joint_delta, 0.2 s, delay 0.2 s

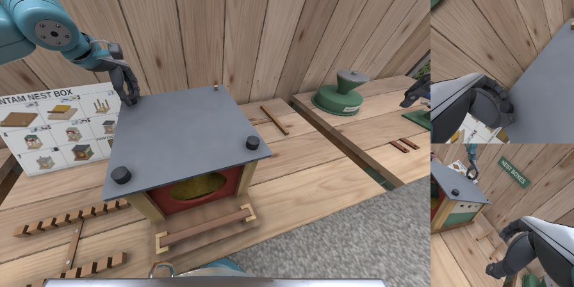R joints 69 113 -40 118 133 -59 -26, 356 -396 369, 21 15 -97, 79 55 26, 65, tips 15 7 124, 23 87 125, 6 87 125. L joints 116 54 -93 106 75 -79 60, 538 254 299, -1 -3 -100, -100 -9 1, 37, tips 15 -21 125, 24 -72 126, 6 -73 126. Torso joints 327. Base. Head 0 48. Camera 140 0 531, 67 0 -74, 0 -100 0

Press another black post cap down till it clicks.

R500500500500500500500499t500500500i500500500m500500500 L503499503497504496497500i500500500m500500500 B500500500
